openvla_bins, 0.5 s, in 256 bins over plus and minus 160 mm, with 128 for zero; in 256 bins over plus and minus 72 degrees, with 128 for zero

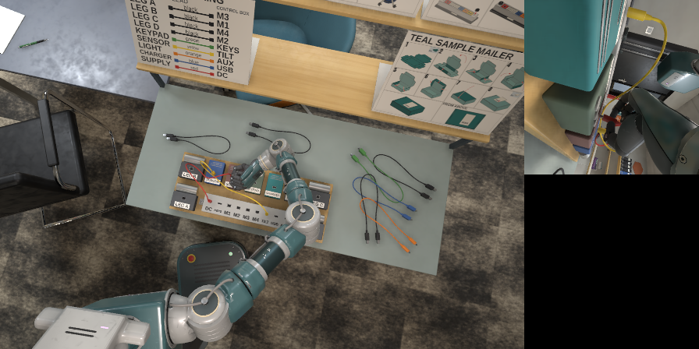R -120 8 1236, -89 -8 44, -21 94 -26, 0, tips 18 35 106, 19 55 108, 7 45 62, -10 44 56, -22 42 51. Base. Camera 2155, -1 -16 -99

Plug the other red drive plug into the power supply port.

132 128 128 130 114 130 0 128 128 127 128 128 128 128 128 128 128 128 128 128 128 128 128 128 128
